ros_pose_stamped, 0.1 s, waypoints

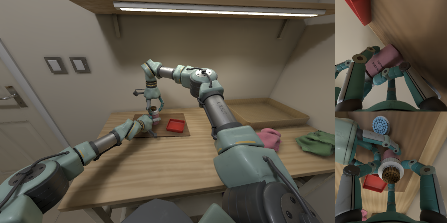R 605 -364 104, 0 0 -100, 53 -85 0, 53, tips 0 -35 146, 29 17 146, -30 18 146. L 597 -352 33, 45 -79 -42, -20 37 -91, 55, tips 0 -28 100, 34 -18 153, -35 -18 153. Base. Head -39 31. Camera 96 -60 454, 66 -54 -52, -63 -77 0
right_pose: {position: {x: 0.6055, y: -0.3643, z: 0.1043}, orientation: {x: 0.961, y: 0.275, z: 0.002, w: 0.002}}
right_gripper: {position: 0.0534}
right_thumb: {thumb_x: 0.0000, thumb_y: -0.0347, thumb_z: 0.1458}
right_index: {index_x: 0.0290, index_y: 0.0172, index_z: 0.1461}
right_middle: {middle_x: -0.0304, middle_y: 0.0184, middle_z: 0.1461}
left_pose: {position: {x: 0.5968, y: -0.3518, z: 0.0333}, orientation: {x: -0.213, y: 0.815, z: -0.521, w: 0.138}}
left_gripper: {position: 0.0547}
left_thumb: {thumb_x: 0.0000, thumb_y: -0.0280, thumb_z: 0.0998}
left_index: {index_x: 0.0344, index_y: -0.0176, index_z: 0.1527}
left_middle: {middle_x: -0.0351, middle_y: -0.0180, middle_z: 0.1529}
base: {forward: 0.0000, left: 0.0000, turn_left: 0.000}
head: {pan: -0.685, tilt: 0.545}

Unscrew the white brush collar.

right_pose: {position: {x: 0.6052, y: -0.3642, z: 0.1046}, orientation: {x: 0.963, y: 0.271, z: 0.000, w: 0.000}}
right_gripper: {position: 0.0620}
right_thumb: {thumb_x: 0.0000, thumb_y: -0.0385, thumb_z: 0.1459}
right_index: {index_x: 0.0329, index_y: 0.0190, index_z: 0.1462}
right_middle: {middle_x: -0.0341, middle_y: 0.0203, middle_z: 0.1463}
left_pose: {position: {x: 0.5968, y: -0.3522, z: 0.0308}, orientation: {x: -0.213, y: 0.816, z: -0.520, w: 0.138}}
left_gripper: {position: 0.0393}
left_index: {index_x: 0.0203, index_y: -0.0132, index_z: 0.1505}
left_middle: {middle_x: -0.0206, middle_y: -0.0121, middle_z: 0.1503}
base: {forward: 0.0004, left: 0.0000, turn_left: 0.001}
head: {pan: -0.679, tilt: 0.542}
